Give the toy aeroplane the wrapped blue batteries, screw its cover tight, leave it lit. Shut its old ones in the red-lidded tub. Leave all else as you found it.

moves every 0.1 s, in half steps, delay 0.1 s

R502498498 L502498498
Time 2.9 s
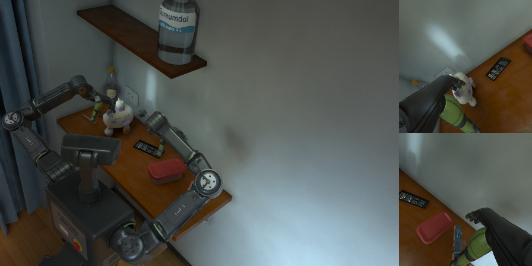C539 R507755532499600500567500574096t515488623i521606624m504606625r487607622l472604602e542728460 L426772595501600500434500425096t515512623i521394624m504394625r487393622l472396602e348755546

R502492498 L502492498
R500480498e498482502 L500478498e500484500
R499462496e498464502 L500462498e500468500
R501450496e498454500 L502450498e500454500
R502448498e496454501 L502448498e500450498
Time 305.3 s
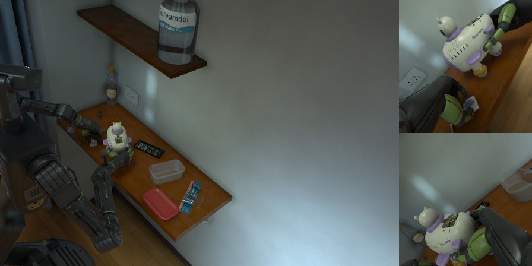C539 R448803574471521593595500530073t516503625i522592626m505590625r488585621l472604602e457803450 L413813595511599507406512469017t515475624i515431625m506456574r490459566l479461559e310771602

L499456496
L502422498
L501422496
L499460496
hold
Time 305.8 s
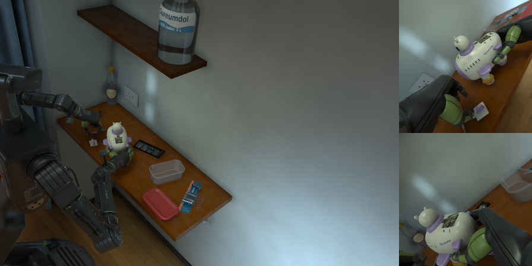C539 R448802574471521593595500530073t516503625i522592626m505590625r488585621l472604602e457803450 L413799595511599508406513469017t515475624i515431625m506456574r490460566l479461559e312767605

hold
hold
L500498498
R500490498
R500480498
R499468496
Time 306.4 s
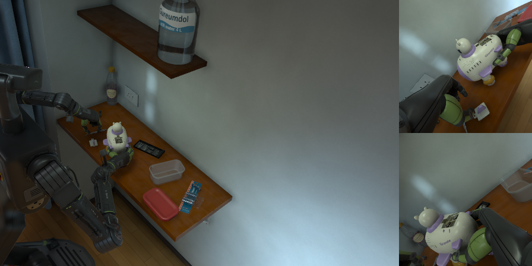C539 R448802574471521593595500530073t516503625i522592626m504590625r488585621l472604602e457803450 L413798595510599507406512469017t515475624i515431625m506456574r490460566l479461559e312766605

R499460496
R499464496
R500480498
hold
hold
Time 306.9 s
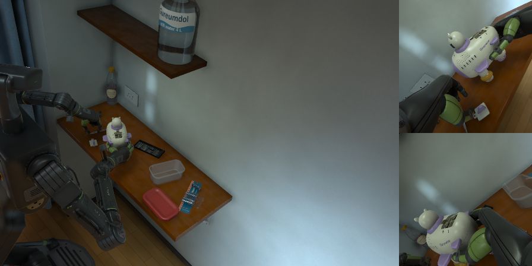C539 R448795574471521593595500530073t515503625i522592626m504590625r488585621l472604602e460801452 L413798595510599507406512469017t515475624i515431625m506456574r490460566l479461559e312766605

hold
R513460494501508496500e516490512
R531424489503516493500e525484520
R544414485501518494500e529478520
R552424482499516496500e532472513
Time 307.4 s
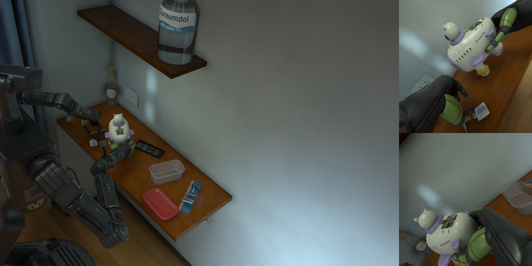C539 R451787573477521595597497524073t514503625i522592626m504590625r488585621l472604602e463799454 L413798595510599507406512469017t515475624i515431625m506456574r490460566l479461559e312767605

R561432479498514500500
R569442473498512502500t507554487
R576454466499508504500
R579468462499504506500e541448449
R582486455499500508500
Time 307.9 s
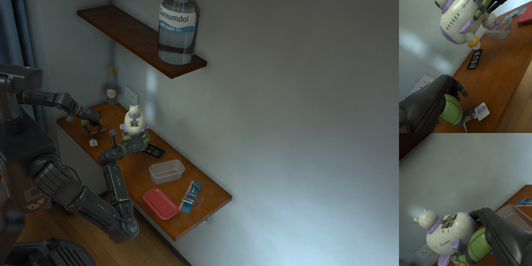C539 R469771568488523597599498512073t515503625i522592626m504590625r488585621l472604602e472790452 L413798595510599507406512469017t515475624i515431625m506456574r490460566l479461559e312767605

R582504453501498508500
R578524454505496507500
R575538460509496505500
R573550473512496502500e483498454
R564556484514498500500e478516477
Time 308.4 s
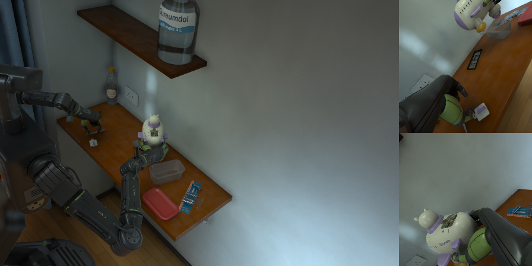C539 R491774556485520597599504515073t516503625i522592626m504590625r488585621l472604602e476780433 L413798595510599507406512469017t515475624i515431625m506456574r490460566l479461559e312767605

R535538493e483520492
R510510499e492510501
Re498502502
hold
hold
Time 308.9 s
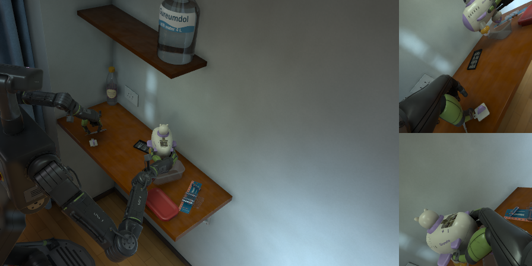C539 R500782554484514598599503516073t516503625i522592626m504590625r488585621l472604602e472782429 L413798595510599508406512469017t515475624i515431625m506456574r490460566l479461559e312766605

hold
R496496499
R494496499
hold
hold
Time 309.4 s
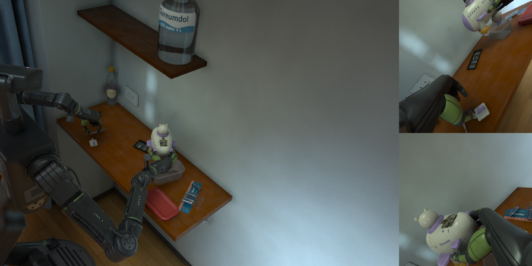C539 R499782554484514598599503516073t516503625i522592626m504590625r488585621l472604602e472782430 L413798595510599507406512469017t515475624i515431625m506456574r490460566l479461559e312766605

hold
R492496499498498514500
R485494496496498529500
R483492494495500535500
R483494494495500535500t507554487i498463495
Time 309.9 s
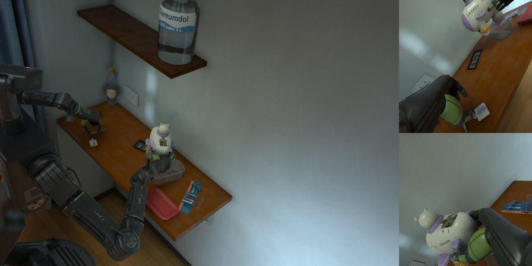C539 R497781554481513597597517516073t516503625i522592626m504590625r488585621l472604602e474779429 L413798595510599507406512469017t515475624i515431625m506456574r490460566l479461559e312766605

R481496497495500535500
R481498495495500535500
R483500496495498535500
R485502496495498533500
R485506496495500533500
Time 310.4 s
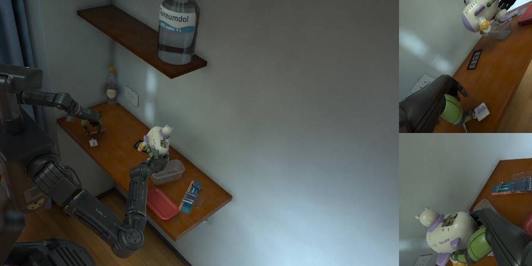C539 R493782553477511597586549515073t518503625i520592626m504590625r488585621l472604602e478773429 L413798595510599507406512469017t515475624i515431625m506456574r490460566l479461559e312766605

R485508496495500535500
R488510498495498535500e510480502
R488510498495498533500t503554486
R487510496495500533500
R487512496495500533500
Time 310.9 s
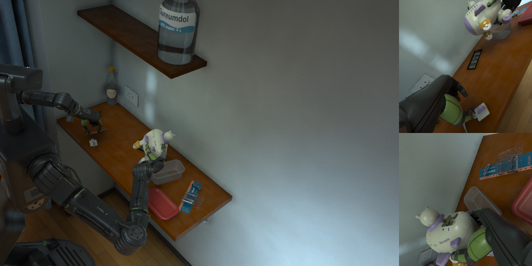C539 R490785553474508596565575512073t518503625i520592626m504590625r488585621l472604602e480769429 L413798595510599507406512469017t515475624i515431625m506456574r490460566l479461559e312766605

R487510496495500533500t502554487
R490508498495500535500
R491506497495500535500
R492504499495498533500t501553487i500462495
R492502499495498533500
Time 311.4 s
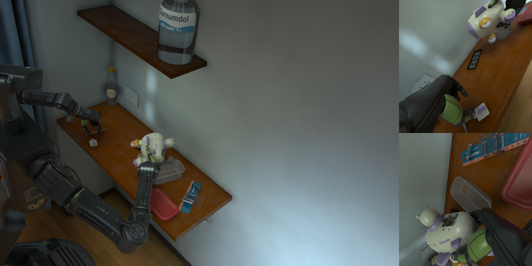C539 R487788552472503596537593507073t518503625i520593626m504590625r488585621l472604602e481768430 L413798595510599507406512469017t515475624i515431625m506456574r490460566l479461559e312766605

R491502497495500535500
R493502497495500535500
R496500499495500533500
R496494499497498531500
R496490499496498527500
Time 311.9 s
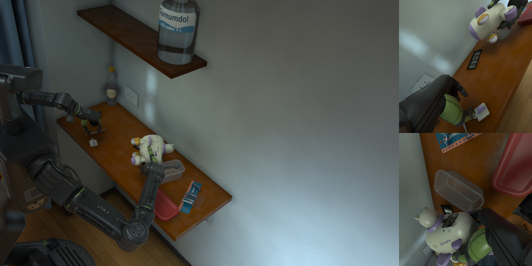C539 R486789552471499596505600503073t516503625i521592626m504590625r488585621l472604602e481768432 L413798595510599507406512469017t515475624i515431625m506456574r490460566l479461559e312766605

R498488500496500525500
R500488500496500525500
R500488498496500527500
R500488498498500527500
R502486500498500525500
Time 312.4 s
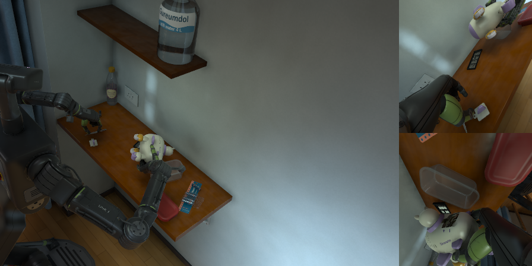C539 R486787552472496596480598499073t516503625i521592626m504590625r488585621l472604602e482769434 L413798595510599507406512469017t515475624i515431625m506456574r490460566l479461559e312766605

R502486500496500525500
R502484500496500527500
R502484500498500527500
R504484499498500525500
R506486499496500525500
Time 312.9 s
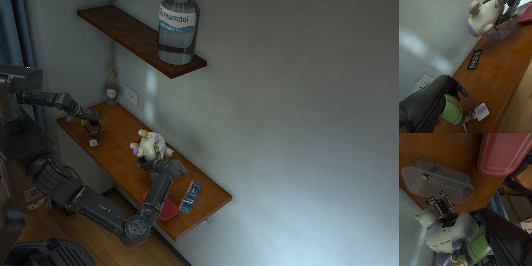C539 R487783552474492596456590495073t516503625i522592626m505590625r488585621l472604602e482770437 L413798595510599507406512469017t515475624i515431625m506456574r490460566l479461559e312766605

R506486501496500527500
R504488501496500527500
R504488499498498525500
R504486499498500525500
R502490500498500514500
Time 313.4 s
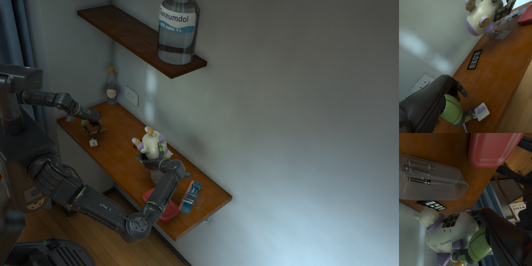C539 R489780553475489596435576492073t516503625i522592626m505590625r488585621l472604602e483771441 L413798595510599507406512469017t515475624i515431625m506456574r490460566l479461559e312766605

hold
hold
hold
hold
hold
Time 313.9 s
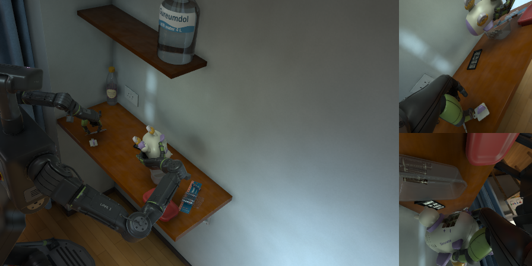C539 R489780553476489596432573491073t516503625i522592626m505590625r488585621l472604602e483772442 L413798595510599507406512469017t515475624i515431625m506456574r490460566l479461559e312766605

hold
hold
R498496498500500502500
hold
hold
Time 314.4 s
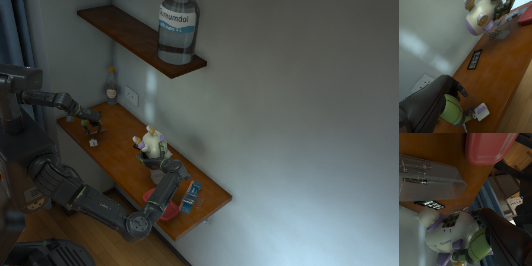C539 R489780553476489596432572491073t516503625i522592626m505590625r488585621l472604602e483772442 L413798595510599507406512469017t515475624i515431625m506456574r490460566l479461559e312766605

hold
hold
hold
hold
hold
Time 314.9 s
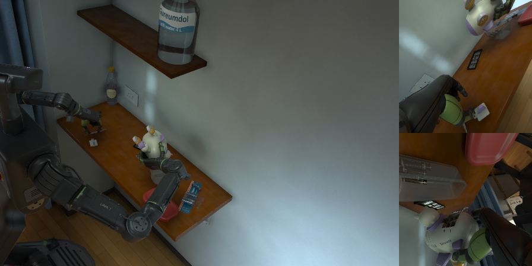C539 R489780553476489596432572491073t516503625i522592626m505590625r488585621l472604602e483772442 L413798595510599507406512469017t515475624i515431625m506456574r490460566l479461559e312766605

hold
hold
hold
hold
hold
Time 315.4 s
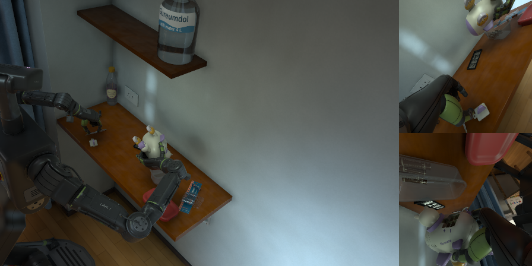C539 R489780553476489596432572491073t516503625i522592626m505590625r488585621l472604602e483772442 L413798595510599507406512469017t515475624i515431625m506456574r490460566l479461559e312766605

hold
hold
hold
hold
hold
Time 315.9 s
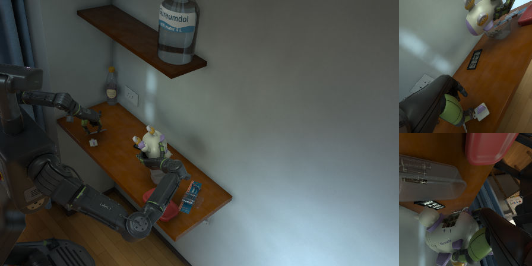C539 R489780553476489596432572491073t516503625i522592626m505590625r488585621l472604602e483772442 L413798595510599507406512469017t515475624i515431625m506456574r490460566l479461559e312766605

R496504499506500475500
R492512499510500448500e502484475
R488514498509500440500e501482469
R489512496509502440500
R491512495511500440500
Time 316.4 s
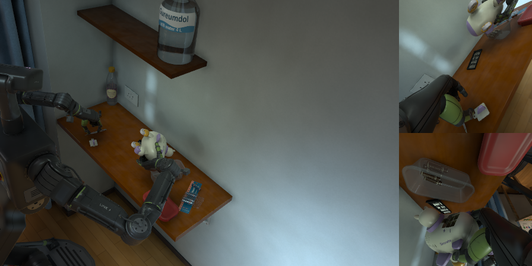C539 R488783553473493596461592496073t516503625i522592626m505590625r488585621l472604602e483769438 L413798595510599507406512469017t515475624i515431625m506456574r490460566l479461559e312767605

R491508497511500440500
R496504499509500440500
R500500500509500442500
R502494500511502442500
R506490499511502440500
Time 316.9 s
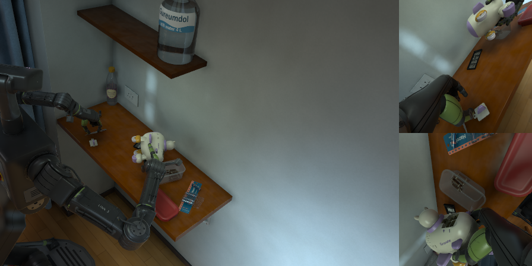C539 R487785553471501596517598505073t516503625i522592626m505590625r488585621l472604602e483766432 L413798595510599507406512469017t515475624i515431625m506456574r490460566l479461559e312767605

R508484499509500440500
R512482500509500440500
R514484502511502440500
R516486502511502440500
R516488502511500440500
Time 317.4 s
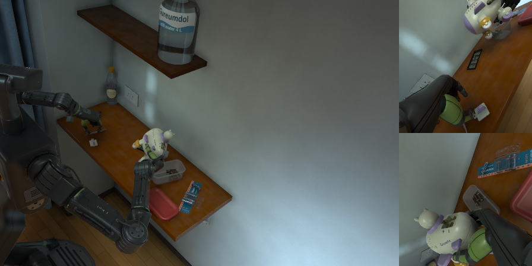C539 R490782553474508596567573512073t515503625i522592626m505590625r488585621l472604602e481767429 L413798595510599507406512469017t515475624i515431625m506456574r490460566l479461559e312767605

R519492503511500440500
R521494505511502440500e476548502
R525496502511502440500e470552502
R527498502511502440500
R523498503510502444500
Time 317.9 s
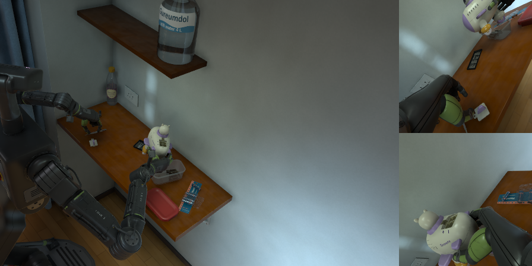C539 R496782554480513597596524517073t514503625i522592626m504590625r488585621l472604602e476776429 L413798595510599507406512469017t515475624i515431625m506456574r490460566l479461559e312767605

R514498502507502465500 L498498498
Rt507554487i498463495
hold
R498498498
hold
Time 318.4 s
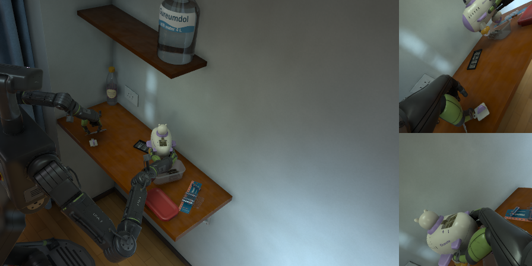C539 R499782554483514598599502516073t514503625i521592626m504590625r488585621l472604602e471783430 L413798595510599507406512469017t515475624i515431625m506456574r490460566l479461559e312766605

hold
hold
hold
hold
hold
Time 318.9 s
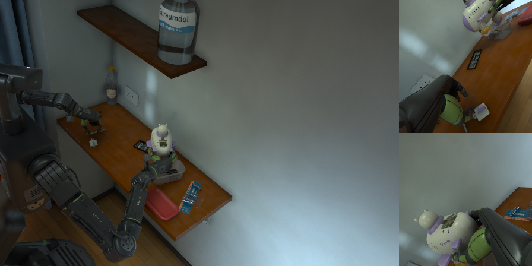C539 R499782554483514598599503516073t515503625i521592626m504590625r488585621l472604602e471783430 L413798595510599507406512469017t515475624i515431625m506456574r490460566l479461559e312766605

hold
hold
hold
hold
Rt507554487
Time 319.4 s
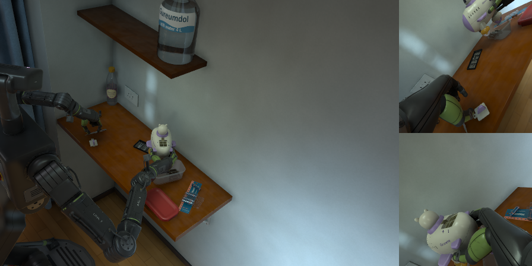C539 R499782554483514598599503516073t515503625i521592626m504590625r488585621l472604602e471783430 L413798595510599507406512469017t515475624i515431625m506456574r490460566l479461559e312766605

hold
hold
hold
hold
hold
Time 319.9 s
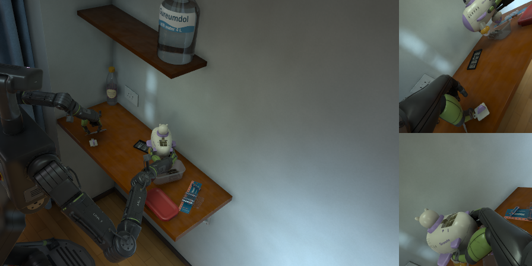C539 R499782554483514598599503516073t516503625i521592626m504590625r488585621l472604602e471783430 L413798595510599507406512469017t515475624i515431625m506456574r490460566l479461559e312766605

hold
hold
hold
hold
hold
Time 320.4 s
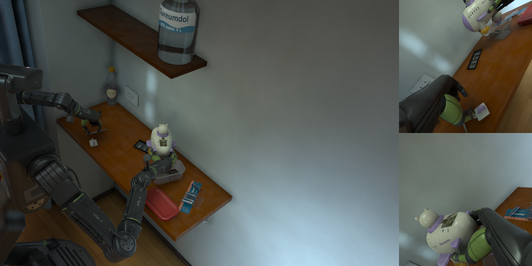C539 R499782554483514598599503516073t516503625i521592626m504590625r488585621l472604602e471783430 L413798595510599507406512469017t515475624i515431625m506456574r490460566l479461559e312766605

hold
hold
hold
hold
hold
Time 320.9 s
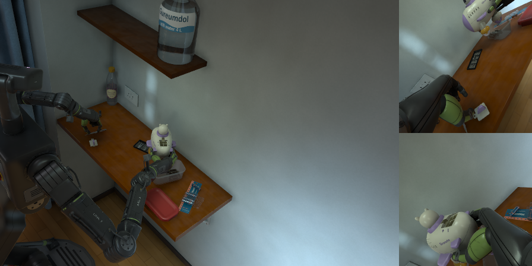C539 R499782554483514598599503516073t516503625i521592626m504590625r488585621l472604602e471783430 L413798595510599507406512469017t515475624i515431625m506456574r490460566l479461559e312766605

hold
hold
hold
Rt504554487
hold
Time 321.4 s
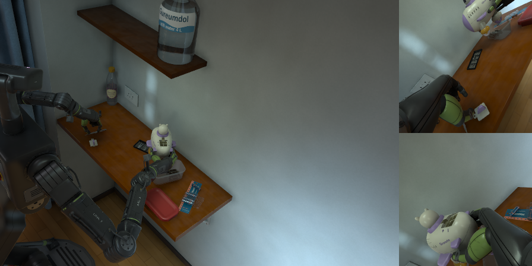C539 R499782554483514598599503516073t516503625i521592626m504590625r488585621l472604602e471783430 L413798595510599507406512469017t515475624i515431625m506456574r490460566l479461559e312766605

hold
hold
hold
hold
hold
